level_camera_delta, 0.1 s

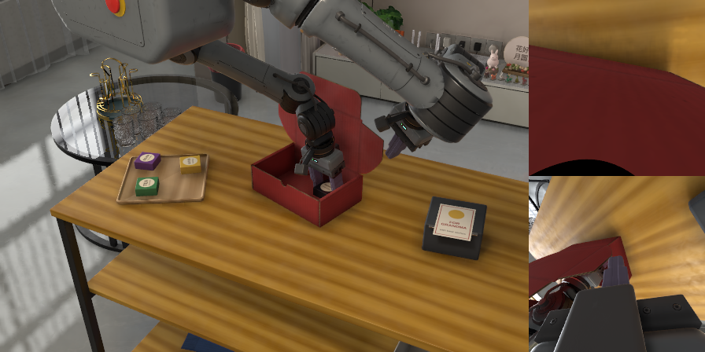R 256 757 1250, -24 88 40, 52 47 -72, 0. L 119 908 1338, 15 98 14, 69 0 -72, 53. Base. Camera 933, -2 54 84, 100 4 0

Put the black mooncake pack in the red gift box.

R500500500500500500501 L500500500500500500515
